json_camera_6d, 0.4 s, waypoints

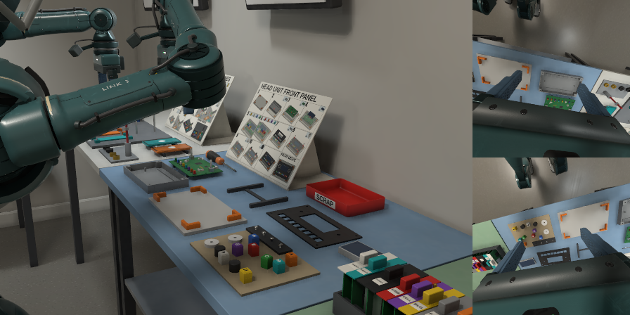R -123 -114 1076, 0 96 27, -45 -24 86, 110. L -348 -162 1394, 0 96 27, -45 -24 86, 110. Base. Camera 507, 0 -96 -27
{"right": {"position": [-0.123, -0.114, 1.076], "rotation": [-0.893, 0.126, -0.433, -0.450, -0.242, 0.859], "gripper": 0.110}, "left": {"position": [-0.348, -0.162, 1.394], "rotation": [-0.893, 0.126, -0.432, -0.451, -0.242, 0.859], "gripper": 0.110}, "base": [0.000, 0.000, 0.000]}

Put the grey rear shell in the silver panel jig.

{"right": {"position": [-0.123, -0.114, 1.076], "rotation": [-0.893, 0.126, -0.433, -0.451, -0.243, 0.859], "gripper": 0.110}, "left": {"position": [-0.348, -0.162, 1.393], "rotation": [-0.893, 0.126, -0.433, -0.451, -0.243, 0.859], "gripper": 0.110}, "base": [0.046, 0.067, 0.082]}
